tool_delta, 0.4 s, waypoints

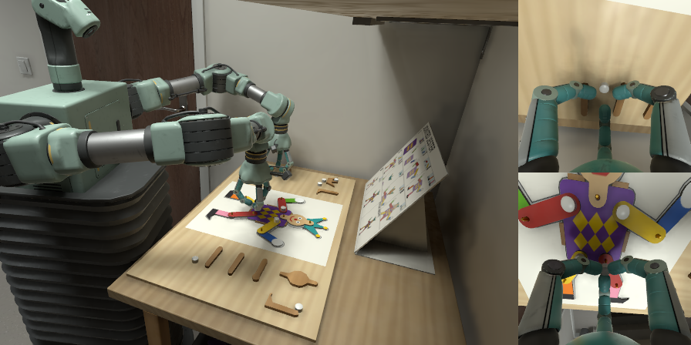R 4 503 810, 0 100 0, -69 0 -72, 10, tips 0 -12 132, 12 7 132, -12 6 132. L 86 510 1084, 0 100 -1, -96 0 -29, 26, tips 0 21 132, 19 -11 133, -18 -10 133. Base. Camera 547, 2 44 90, 100 -4 0

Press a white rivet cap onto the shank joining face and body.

R499502506500500500490t500512492i482490484m518490485 L502500506500499500494t500496499i495503497m505502497 B500500500
